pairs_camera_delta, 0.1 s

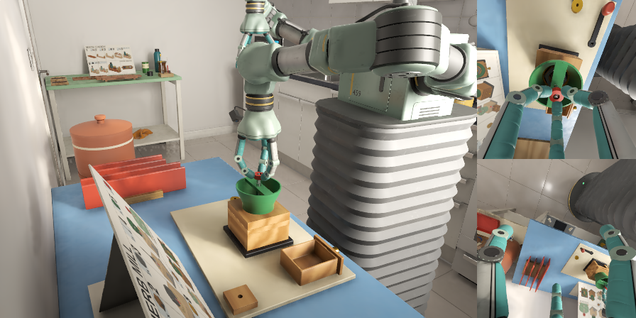R 52 -324 1162, 0 93 38, 36 35 -86, 142, tips 0 -82 147, 71 41 147, -71 41 147. L 47 30 797, 2 93 38, 39 -36 85, 18, tips 0 17 146, 14 -9 146, -15 -8 146. Base. Camera 513, 0 -93 -38

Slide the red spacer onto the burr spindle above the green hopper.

R: position x=+0 y=+0 z=+0 | L: position x=+0 y=+11 z=+4 rotation rx=+0.0 ry=+0.0 rz=+0.1 grip=-15 thumb thumb_x=+0 thumb_y=-7 thumb_z=-3 index index_x=-9 index_y=+5 index_z=-5 middle middle_x=+11 middle_y=+6 middle_z=-5 | base forward=+0 left=+0 turn_left=+0.0
